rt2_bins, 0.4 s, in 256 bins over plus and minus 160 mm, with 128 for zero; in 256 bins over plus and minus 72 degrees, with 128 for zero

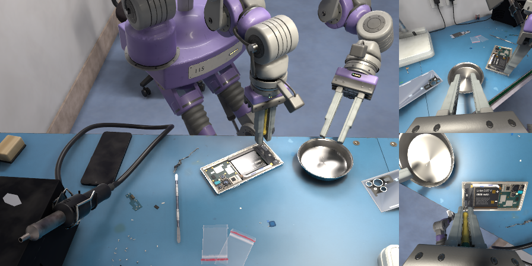R 399 -218 794, 0 0 -100, -31 -95 1, 11. L 513 -136 825, 25 -80 -54, -95 -30 0, 24. Camera 764 -653 1365, -58 42 -70, 64 77 -7

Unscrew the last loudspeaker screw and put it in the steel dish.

0 128 128 132 128 128 125 255 128 128 128 128 128 128 178
